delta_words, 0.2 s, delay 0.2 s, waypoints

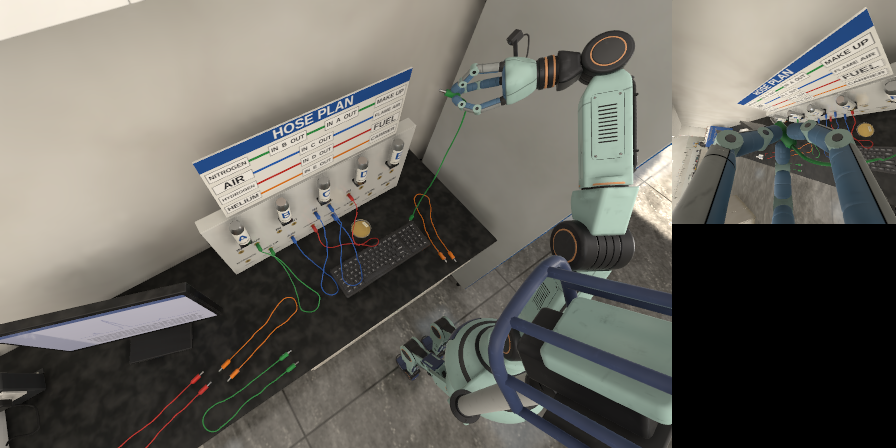R 279 467 579, -86 47 21, 46 88 -11, 9, tips 0 -11 144, 13 5 144, -12 5 144. Base. Camera 1216, 1 89 46, 100 -1 0

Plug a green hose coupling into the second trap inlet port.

R left 89 down 2 near 78 ccw 17 close 9t500501500i483498491m516497492 B500500500
